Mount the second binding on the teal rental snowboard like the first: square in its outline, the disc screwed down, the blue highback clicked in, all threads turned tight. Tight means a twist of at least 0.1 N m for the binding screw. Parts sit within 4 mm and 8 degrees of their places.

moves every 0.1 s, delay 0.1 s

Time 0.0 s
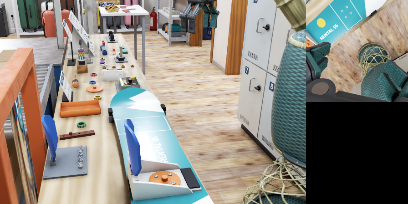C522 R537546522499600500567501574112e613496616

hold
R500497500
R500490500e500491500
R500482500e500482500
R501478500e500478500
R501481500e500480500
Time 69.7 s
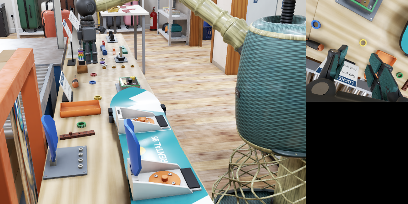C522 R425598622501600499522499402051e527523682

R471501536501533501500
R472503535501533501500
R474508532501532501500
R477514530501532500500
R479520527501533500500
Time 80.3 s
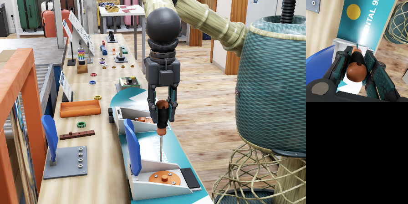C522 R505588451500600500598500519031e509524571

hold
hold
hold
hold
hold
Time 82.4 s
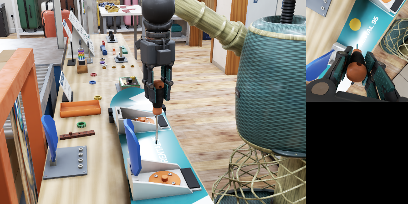C522 R501577466499600500589501546031e505522588

R492494529501483500500
R492497530501483500500
R492498531500482500500
R491499532500482499500
R491499532500483499500
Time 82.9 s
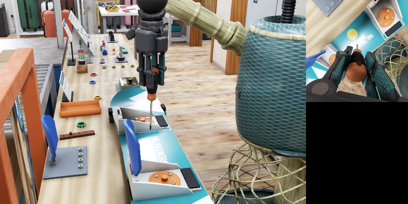C522 R498574481500600500571501571031e502525601

R492500530501483500500
R492500531501482500500
R492499532500482500500
R492499532500483500500
R492500531500483500500
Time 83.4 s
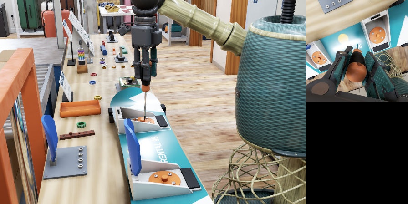C522 R493574498500600500543500590031e499530618

R492500530501482500500
R493501529501483500500
R494505525500483499500
R494510521500482499500
R495516516501482500500
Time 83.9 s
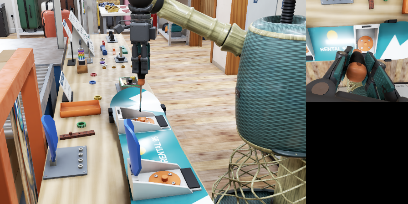C522 R489576516500600499508501600031e498538635

R498520511501483500500
R499519505500487500500
R500516501500491500500
R500508500500495500500
R500502500
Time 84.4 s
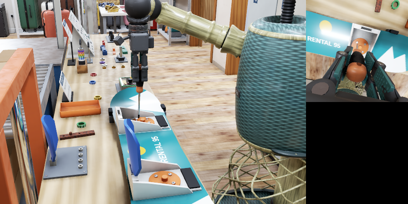C522 R488586520500600500483500599031e496545638

hold
hold
R500504499
R500508499
R500509499
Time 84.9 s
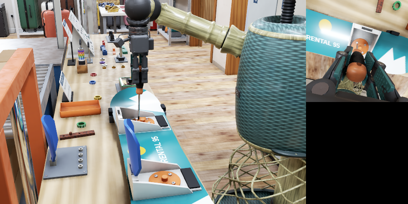C522 R487587520500600500482500598031e495546638

R500507499
hold
R501501500
hold
hold
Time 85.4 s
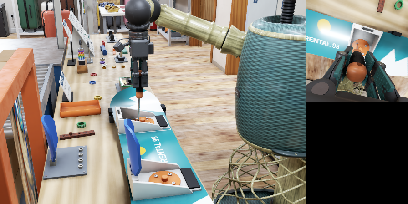C522 R487590520500600500482500598031e495547638

R500501500
R500502500
R500502500
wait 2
R500504500
R500506500500503499500
R500506499501521499500e500498499
R500506498501541500500e503490498
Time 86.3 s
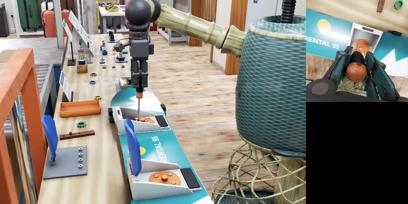C522 R487590520500600500484500599031e495547639

R499506497501550500500e505486499
R499506497501551500500e506483498
R498506498501551500500e506483498
R498506499501552500500e506484498
R497506499501552500500
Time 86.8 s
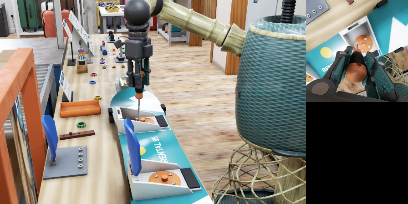C522 R487590518500600499565500576031e498538638

R497506500502552500500
R498507500502551500500
R498507501502551500500
R498507501502552500500
R498507501502552500500e509481495
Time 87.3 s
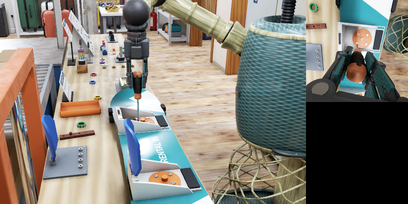C522 R486590518500600499598500480031e504525637

R499507501502552500500
R499507502502552500500
R500507502502552499500
R500507502502551499500
R500507502502551499500
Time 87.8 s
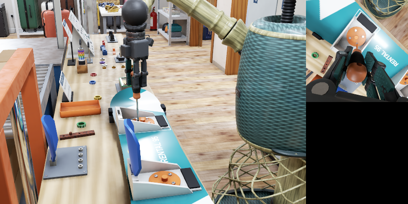C522 R485590519500600499538499408031e512512635

R501507502502551499500
R501507501502552499500e516477488
R502507501502552499500e517477486
R502507501502552499500e519476484
R502507501502551499500e520475483
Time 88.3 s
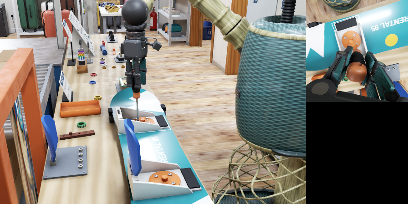C522 R485590520500600499445499416031e522498629

R502507500502551499500e521475480
R501507500502549499500e521477479
R501507500502530499500
R501507500501511499500
hold
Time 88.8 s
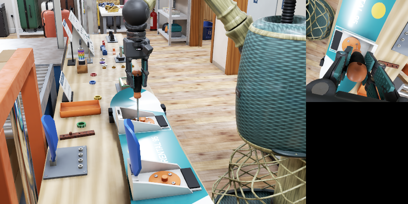C522 R486590520499600500403499475031e530489622

hold
R501500500501496499500
R500495500501489499500
R500494500501473499500
R501496500500457499500
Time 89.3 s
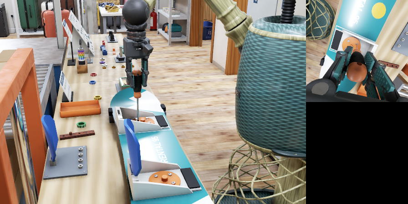C522 R486589520500600500407500464031e528491624

R500499500499450500500
R500500500499449500500
R500500500499448499500
R500500499500448499500
R500500500500448500500
